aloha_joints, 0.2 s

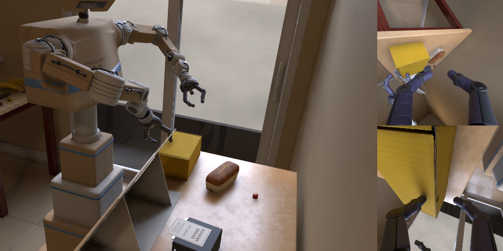R joints 85 18 -111 110 -38 -28 -17, 371 -4 960, 29 48 -83, -94 -3 -35, 55, tips 0 -37 146, 0 35 147. L joints 65 77 -95 116 -4 2 -49, 442 258 1055, 61 -66 -45, 79 44 43, 30, tips 0 24 146, 0 -23 147. Torso joints 608. Base. Camera 798 -1189 1628, -23 87 -42, 95 30 8
[1.140, 1.348, -1.654, 2.033, -0.076, 0.033, -0.862, 0.24, 0.000, 0.024, 0.146, 0.000, -0.023, 0.147, 1.482, 0.308, -1.931, 1.925, -0.665, -0.494, -0.305, 0.44, 0.000, -0.037, 0.146, 0.000, 0.035, 0.147, 0.608, 0.000, 0.000, 0.000]

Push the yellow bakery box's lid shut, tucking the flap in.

[1.140, 1.348, -1.654, 2.033, -0.077, 0.033, -0.862, 0.24, 0.000, 0.024, 0.147, 0.000, -0.023, 0.147, 1.482, 0.307, -1.931, 1.923, -0.665, -0.492, -0.305, 0.43, 0.000, -0.036, 0.146, 0.000, 0.035, 0.147, 0.608, 0.000, 0.000, 0.000]
